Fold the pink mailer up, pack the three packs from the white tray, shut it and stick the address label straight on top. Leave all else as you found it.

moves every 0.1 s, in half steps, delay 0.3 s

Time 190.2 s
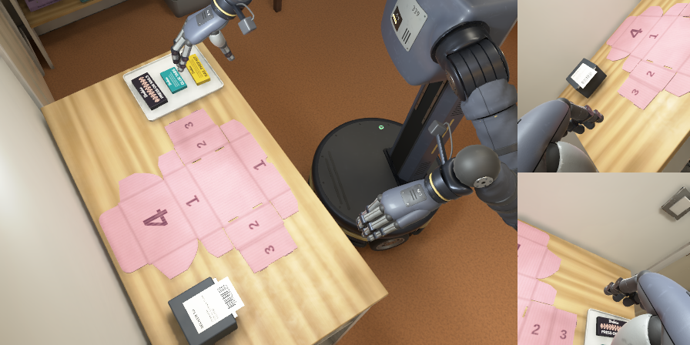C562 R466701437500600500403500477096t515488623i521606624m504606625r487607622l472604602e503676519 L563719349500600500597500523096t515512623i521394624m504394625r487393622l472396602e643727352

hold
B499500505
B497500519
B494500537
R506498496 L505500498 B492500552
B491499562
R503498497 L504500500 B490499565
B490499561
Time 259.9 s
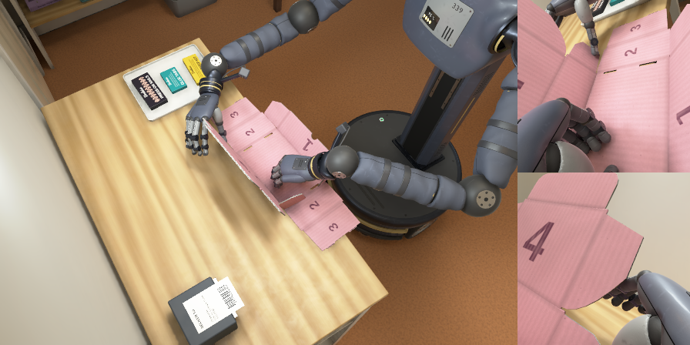C562 R465762417517571432457443430092t516492624i521599626m504598625r487599622l472599605e528742515 L519771399498600507595504469026t515469622i521427625m504429624r488425621l472423609e618733366

R510506461t500506501
R516504461i500499499
R520504463t501505501
R500498500t501501500
R461490554503502503500t501498500
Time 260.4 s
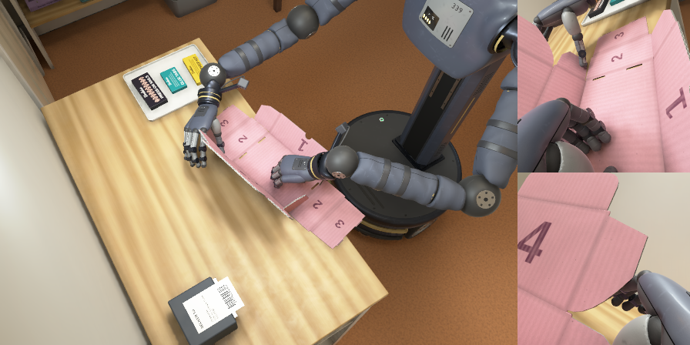C562 R465762408517571432457443430088t514495624i521599626m504598625r487599622l472599605e527739507 L519771398499600507595504469026t513470622i521427625m504429624r488425621l472423609e618733366

R442484598511510504500
R453484615523522506500i500501501e485502616
R495490607529526509500t500499500e500508639
R539492591525524507500e518510637
R570496577521520506500
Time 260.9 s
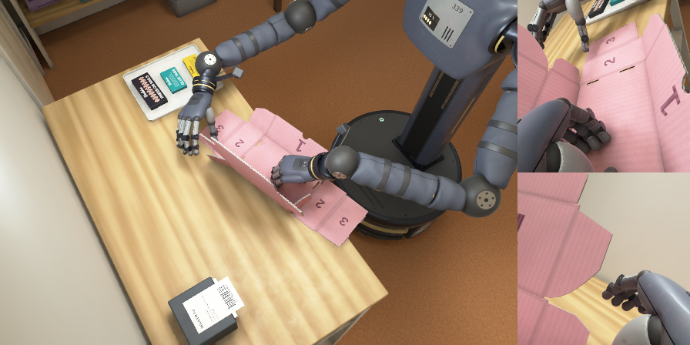C562 R459760420512575435454446429087t515496625i521598625m504598625r487599622l472599605e525739512 L519771398499600507595504469027t513470622i521427625m504428624r488425621l472423609e618733366

R591496570518514504500
R605498567516512504500
R610498566516512504500
R608498566516512504500e563510577
R607500567516512504500e566508569
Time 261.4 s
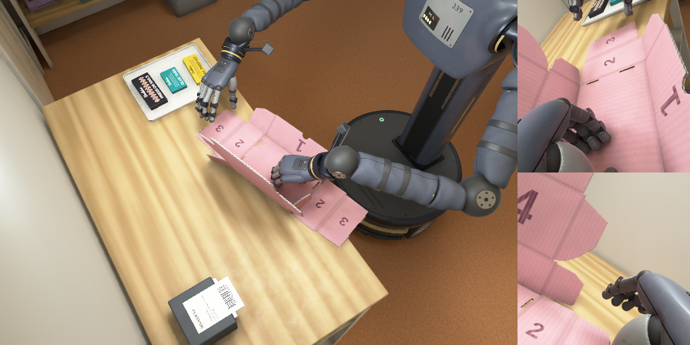C562 R473758445494587452444457429089t515495625i521599626m504598625r487599622l472599605e531741548 L519771398499600507595504469027t513470622i521427625m504429624r488425621l472423609e618733366

R606504548513506505500
R602510501502494507500
R589518454493484508500
R574522416487478506500
R557518391488480504500
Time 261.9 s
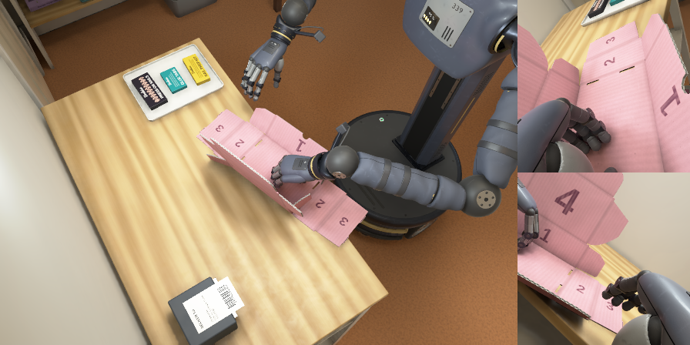C562 R503758461485592463440462429089t515495625i521599626m504598625r487599622l472599605e548743569 L519771398499600507595504469027t513470622i521427625m504429624r488425621l472423609e618733366

R543510379493488502500
R529504393
R513500441500500500500
R502502484
hold
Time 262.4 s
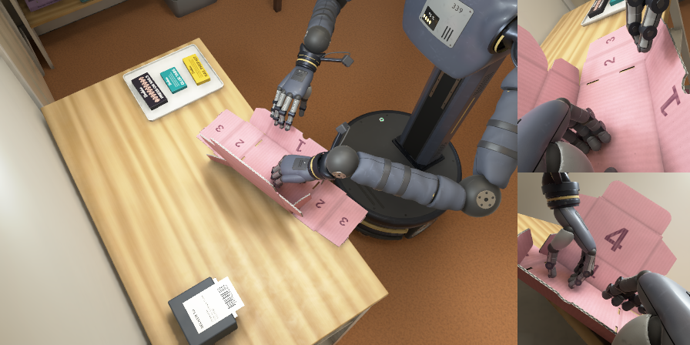C562 R521761435487587453453453425089t515495625i521599626m504598625r487599622l472599605e555756553 L519771398499600507595504469027t513470622i521427625m504429624r488425621l472423609e618733366

hold
hold
R473458520t500502500i500498500m500497500r500498500l500499500
R446422542505502498500t500509500i500490500m500495500r500495500l500497501
R413440545515508493500t500504500m500495501l501494503
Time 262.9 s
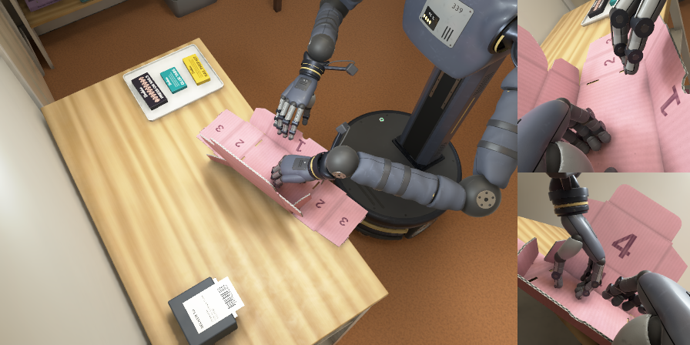C562 R522761431487587453453453425089t515495625i521599626m504598625r487599622l472599605e555760545 L519771398499600507595504469027t513470622i521427625m504428624r488425621l472423609e618733366

R388478538524512487500t500503499i500497499m500495500r500495500
R377498533529516485500t500503500i500499500m500495500r500495500
R374504528532516484500t500499500m500500499l500498501
R376514512533514485500t500511500i500493500m500497500r500497500
R380524490533512485500t500502500i500499500m500499500
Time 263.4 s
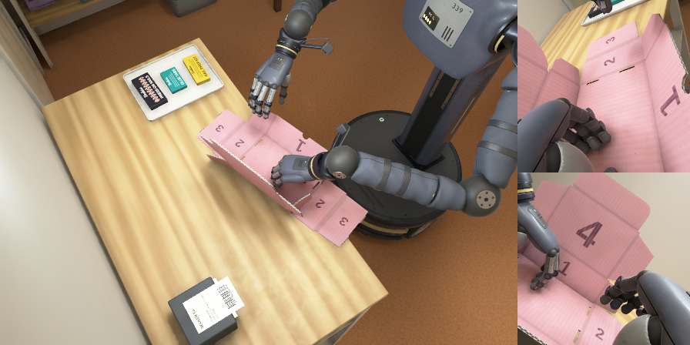C562 R502750441490593466445466424075t515501624i521591625m504592625r487593622l473593608e540750547 L519771398499600507595504469027t513470622i521427625m504428624r488425621l472423609e618733366

R397536456531508486500t500512500i500495500m500495500
R413544429528504487500t500497500i500503500m500499500
R431562428525500490500
R444578439519500494500
R467568462511500498500m500501500
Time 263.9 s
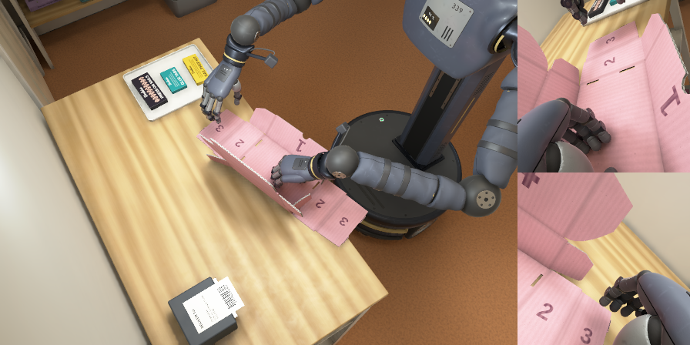C562 R472756440502600495435498424063t515510625i521586626m504588625r487590622l472592608e523737530 L519771398499600507595504469027t513470622i521427625m504429624r488425621l472423609e618733366

R490540486
R502522501501500503500
R503520503
R500514500
hold
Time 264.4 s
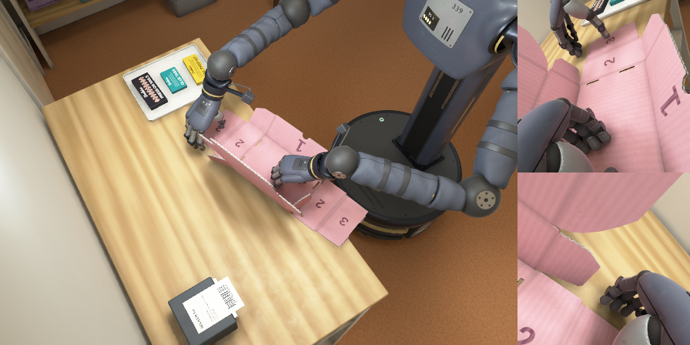C562 R463769430507599508435511425069t515505625i521589625m504589625r487590622l472592608e520730509 L519771398499600507595504469027t513470622i521427625m504429624r488425621l472423609e618733366

hold
R504506506 L506524502
R512506513 L506518502
R517504523501506498500 L506516502
R521504531501512498500
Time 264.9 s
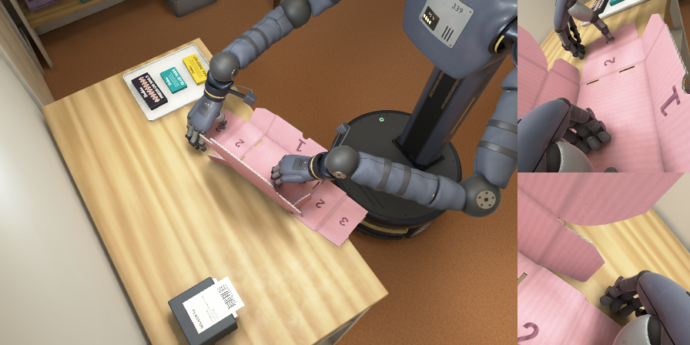C562 R463771431506599508435510425069t515505625i521589625m504589625r487590622l472592608e521732510 L519771398499600507595504469027t513470622i521427625m504428624r488425621l472423609e618733366

R522504534501516498500i500498500
R522504534503516499500
R522504532503516499500m500499501
R525504531501516498500i500498500
R525506531501518498500
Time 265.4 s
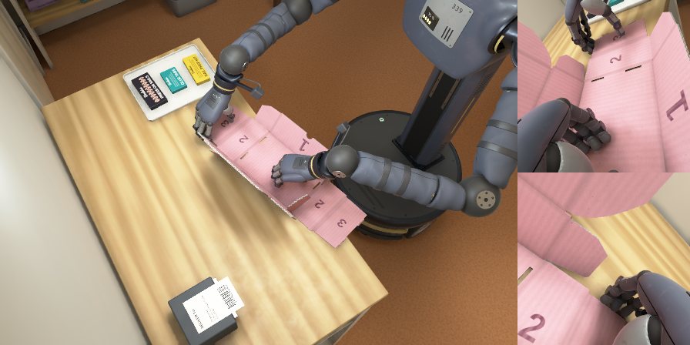C562 R469771438507600507428510431070t515505625i521590625m504590625r487590622l472592608e523736517 L519771399499600507595503468031t514474624i521427625m504428625r488425621l472423609e618733366

R526506529501518498500
R526506529503516499500
R523504525503514499500i499498500m500498500
R507494509501510498500 L502522494
R487482495 L502526494
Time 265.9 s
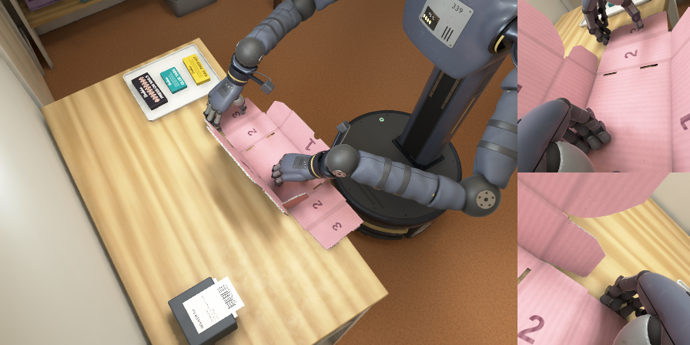C562 R476771446508600505418509443071t515505625i521590625m504591626r487590622l472592608e526741526 L519771399499600508595503468033t517476624i521427625m504428625r488425621l472423609e618733366

R481472489 L502530494
R487468489i500501501 L504532495
R494480493i501501501m500501500
Ri501501500
hold
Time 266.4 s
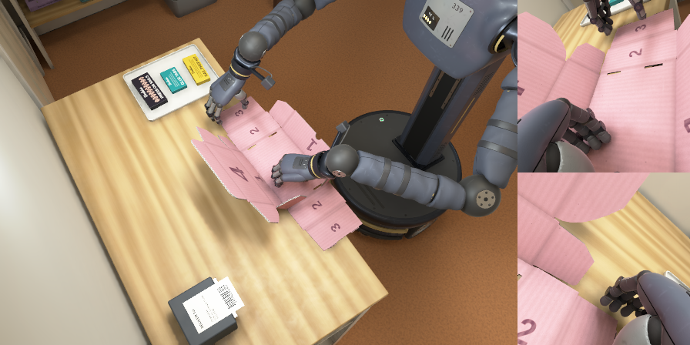C562 R476766447509600505415510448069t515505625i520588625m504589626r487590622l472592608e526741527 L519771399499600507595503469035t517477624i521427625m504427625r488425621l472423609e618733366

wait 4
R497504497
hold
hold
R483492494484504486500t500499500i500501500m500501500r500501500l500501500
R469480493467506473500
R462476494460508470500
R462476494460508470500
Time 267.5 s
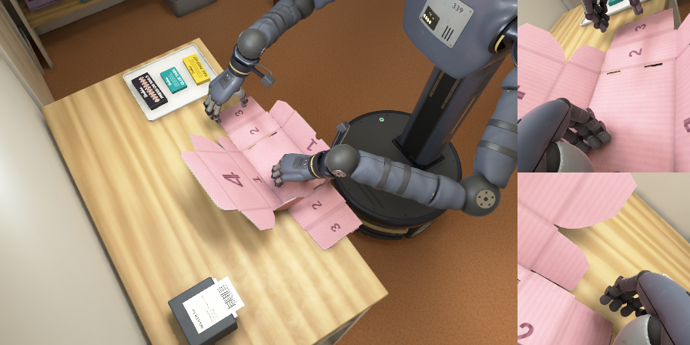C562 R476764447509600505415510448070t515505625i521589625m504590626r487590622l472592608e525740526 L519771399499600507595503469034t517477624i521427625m504427625r488425621l472423609e618733366

R462478492461508468500
R463478491462510469500
R466484489462510471500
R469490484460510470500
R474502478460510470500
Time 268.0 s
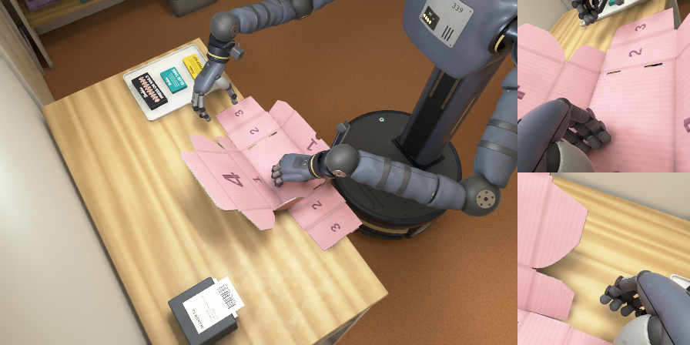C562 R468757444534589470415516449071t515504625i521590625m504590626r487591622l473591609e524739525 L519771399499600507595503469034t517477624i521427625m504427625r488425621l472423609e618733366

R478510473462508471500
R481514472462508469500
R481514470461510468500
R481516470460510470500
R486516463464508472500
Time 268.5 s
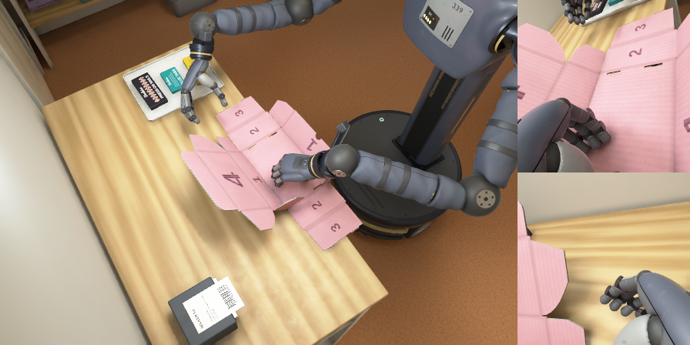C562 R462753439552559438416521450071t515504625i521590625m504590626r487591622l473591609e525739519 L519771399499600507595503469034t517477624i521427625m504427625r488425621l472423609e618733366

R510516438473506480500
R537518411485504488500
R555516399 L504532495
R561510405
R546494451498498510500
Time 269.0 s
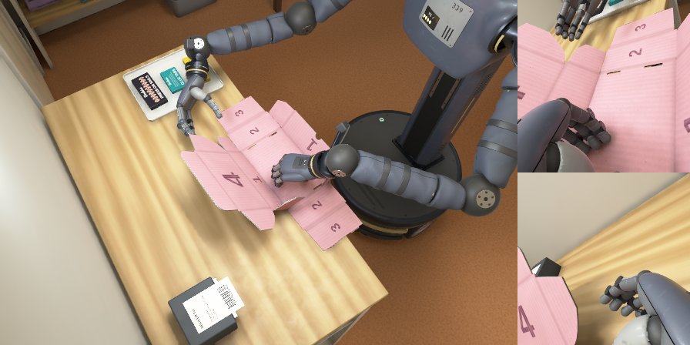C562 R461755428557520421419525448071t515504625i521590625m504590626r487591622l473591609e527739508 L519771399500600507595503469035t517477624i521427625m504427625r488425621l472423609e618733366

R529482498495494519500
R518482521493490530500
R516486521492486540500e501512532
R513492517490484543500e493504536
R512496515491484541500
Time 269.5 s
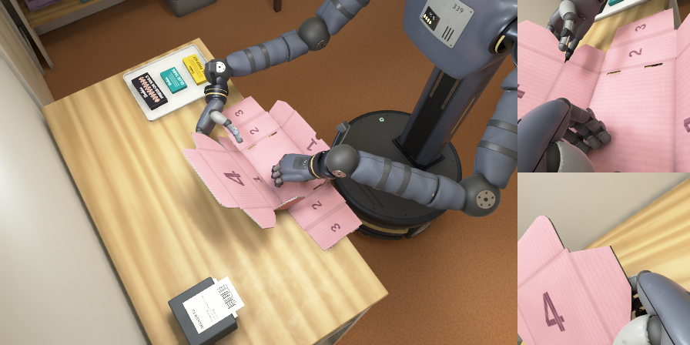C562 R474754411557520420418518446071t515504625i521590625m504590626r487591622l473591609e536747502 L519771399499600507595503469035t517477624i521427625m504427625r488425621l472423609e618733366

R510498512491486541500i499500500
R508498512490486543500
R505502510490484543500
R503504510493486542500
R501502509493486542500
